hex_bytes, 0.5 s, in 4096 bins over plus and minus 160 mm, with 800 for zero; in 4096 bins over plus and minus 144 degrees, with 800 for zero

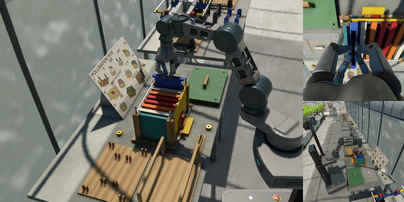R 22 841 1258, 0 100 0, -90 0 -44, 19, tips 0 -19 157, 19 0 158, 0 19 158, -19 0 158. Base. Camera 1061, -4 62 78, 100 7 0

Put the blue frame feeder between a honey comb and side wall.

8037F9A69800800800F9880079C84A87E80088080087E880782800880800800800
